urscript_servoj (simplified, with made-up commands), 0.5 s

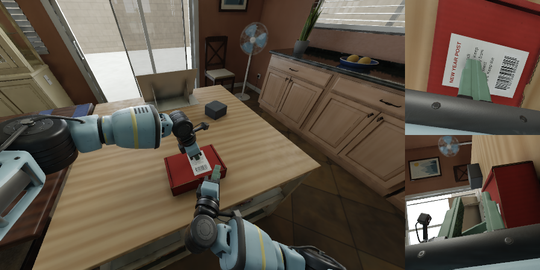R joints 53 11 -71 112 125 98 -23, 486 -55 120, 94 -29 -15, -17 -6 -98, 28. L joints 116 18 -104 80 91 -60 -6, 583 25 88, 12 -24 -96, -93 -37 -2, 0. Torso joints 389. Base. Head 0 42. Camera 204 0 559, 74 0 -67, 0 -100 0
right: servoj([0.9256, 0.1877, -1.2415, 1.9463, 2.1771, 1.7088, -0.4034])
right: rq_move(191)
left: servoj([2.0323, 0.3060, -1.8075, 1.3909, 1.5904, -1.0519, -0.1080])
left: rq_move(255)
set_torso([0.389])
set_base([0.000, 0.000, 0.0000])
set_head([0.0010, 0.7332])

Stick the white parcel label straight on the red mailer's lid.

right: servoj([0.9606, 0.4136, -1.0962, 2.0845, 2.3411, 1.6032, -0.4135])
right: rq_move(93)
left: servoj([2.0678, 0.3209, -1.8004, 1.4809, 1.5766, -1.0736, -0.0317])
left: rq_move(101)
set_base([0.000, 0.000, -0.0001])
set_head([-0.0008, 0.7337])
